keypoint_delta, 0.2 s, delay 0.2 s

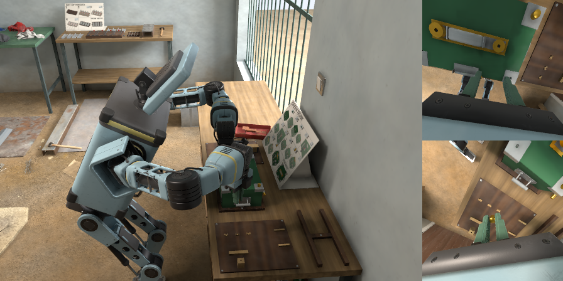R 103 923 1076, 0 100 0, 66 0 75, 13. L 64 935 1268, 3 100 0, 8 0 -100, 48. Base. Camera 1089, 0 52 85, 100 0 0

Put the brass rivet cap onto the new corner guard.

R474507588508500512492500493 L504490596499499498499500498 B500500500
